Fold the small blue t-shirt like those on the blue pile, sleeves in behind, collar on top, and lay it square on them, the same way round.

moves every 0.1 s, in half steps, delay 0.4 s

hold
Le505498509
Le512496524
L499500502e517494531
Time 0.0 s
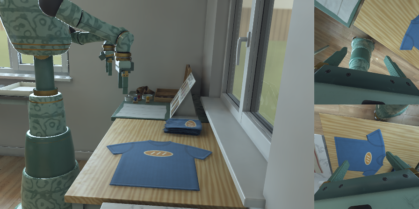C516 R465563533500600500472501596110e406479503 L432561638500600500527500404110e367509670

R499498502 Le511496521
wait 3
B501497498
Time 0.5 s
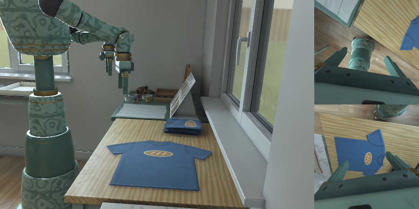C516 R465563533500600500472500596110e406479503 L432561638501600501527500404110e369508673

B503490493
B506481486
B509472479
B512463473
B514456469
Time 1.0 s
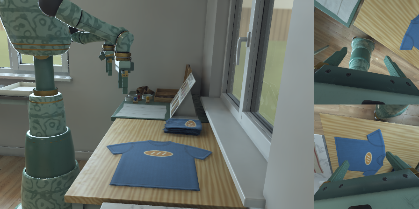C516 R465563533500600499472501596110e406479503 L433561638501600500527500404110e369508674

B515451465
B516447462
B517445460
B517444459
B517445460
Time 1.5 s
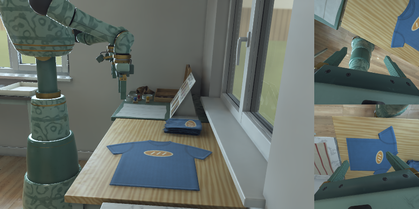C516 R468563507500600499481501598110e406479485 L445561614500600500518500402110e383508658

B516448462
B515452466
B513458470
B511465475
B508474481
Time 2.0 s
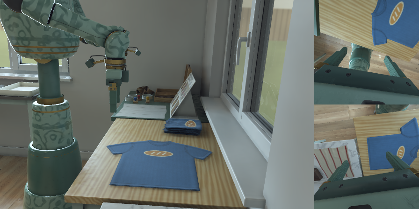C516 R467563469500600500494500600110e402479453 L458561578500600500505500400110e404508628

B505483488
B503492494
hold
hold
hold
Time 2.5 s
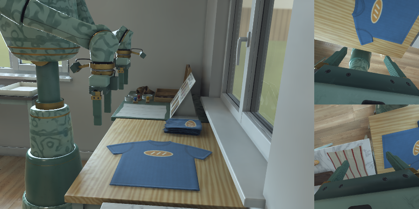C516 R463563439500600500504500600110e397479430 L465561549500600501495501400110e416508604

hold
hold
hold
R499496502e498502496 L499498502e498508499
Re496508492 Le498520496
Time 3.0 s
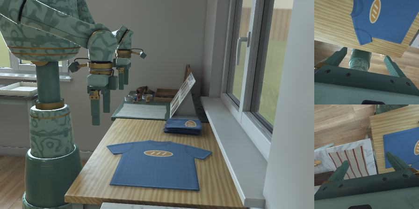C516 R462563437500600499505501600110e396479428 L465561547500600500494500400110e418508601

Re496512489 Le496530495
Re497514488 Le498534493
Re497516488 Le497536490
R500500500e497516488 Le497536488
Re497514490 Le497532488
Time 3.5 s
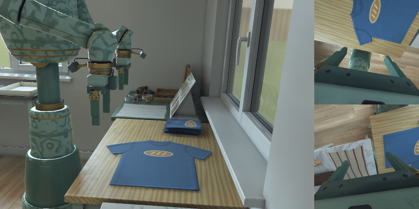C516 R462563437500600499505501600110e396480427 L465561546500600500494500400110e417510601

R499500502e498512493 L502500501e497526490
R500500500e498508496 Le499516494
hold
hold
L512502520
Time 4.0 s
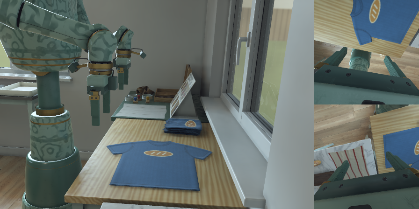C516 R462563437500600499505501600110e395484424 L465561546501600500494500400110e416519599

L525506540500500497500
L537510554
L542512563501500496500
L547512570501500496500
L551510575499500494500
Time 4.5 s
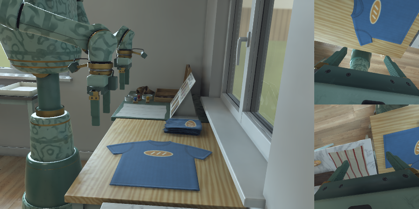C516 R462563437500600500505500600110e395485423 L467561549501600500494500400110e417520599

L554512580499500494500
L558514585499500494500
L561514588499500494500
L563514589499500494500
L563514589501500493500
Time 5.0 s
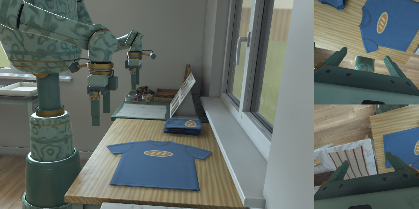C516 R462563437500600500505500600110e395485423 L479564566505600500494500400110e421520611

L563512589501498493500
L561512588499498494500
L559512587499500494500
L556512581501500493500
L553512579501500493500
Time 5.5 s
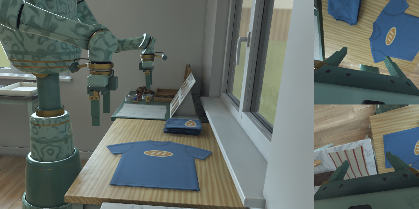C516 R462563437500600500505500600110e395485423 L493567587509600500494500400110e426516624

L549510571499500494500
L545508566501500496500
L540506556501500496500
L532506547
L518504529500500497500
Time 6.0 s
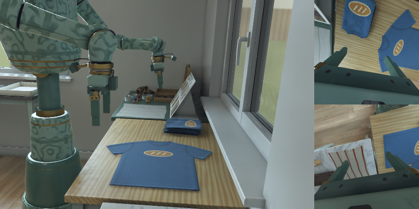C516 R462563437500600499505501600110e395485423 L508571608514599499494500400110e432510632

hold
hold
hold
hold
R502502507500492500500 L495500491500506500500
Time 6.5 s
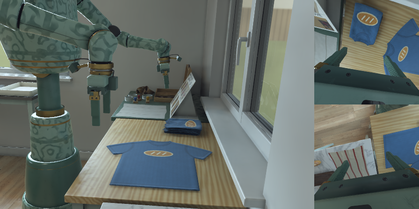C516 R462563437500600499505501600110e395485423 L517573622516599499494500400110e438504634

R505506514500484500495 L489502481502514501495
R507508518500480500500 L484504475502520501500
R508508519500478500496 L482504471502524501491
R511508521500474500500 L479506468503526502500
R512510524500470500495 L479506466503528502496
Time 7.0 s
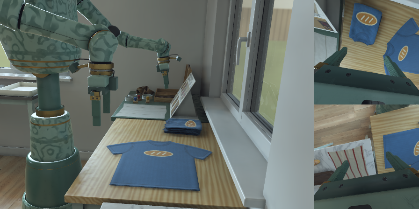C516 R462563438500600500501500600110e395485423 L517573621516599499491500400110e437505634

R512512524500470500500 L478506463503530502500
R512514527500468500496 L475506460502532504495
R514514528500466500500 L473506459502534504500
R512514530501466498495 L473506456503536502495
R514514531501464498500 L473508456503536502500
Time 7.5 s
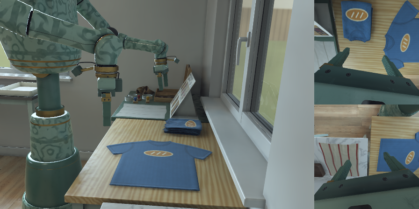C516 R465566443500600500479500598096e398488426 L512574613515599498469502405097e435507633

R514514531500462500495 L473506456502536504495
R514514531500462500500 L472506455502538504500
R515514532500462500495 L472508455503538502496
R514516534500462500500 L470508454503538502500
R514514531498462499495 L472506455503538502495
